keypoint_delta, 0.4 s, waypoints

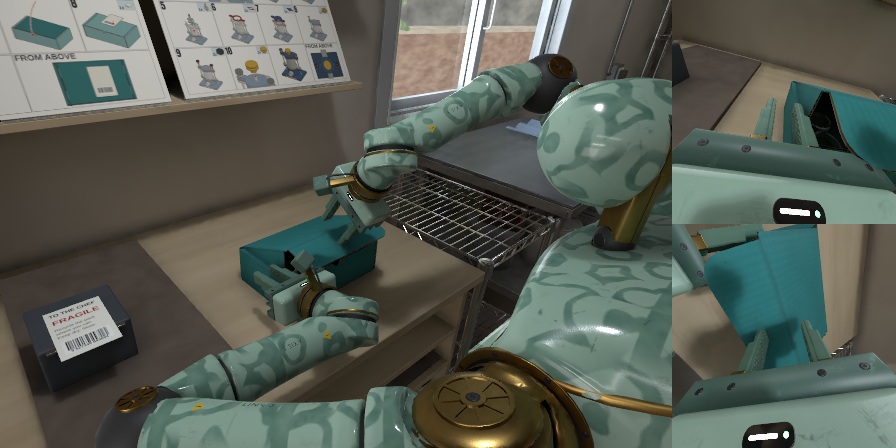R 18 374 687, -35 85 41, -54 -53 65, 47. L -101 439 618, -68 14 72, 73 -1 69, 23. Base. Camera 521, 2 47 88, 100 -5 0

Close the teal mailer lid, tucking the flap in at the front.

R501536500480488524491481511 L498502500510515503502516498
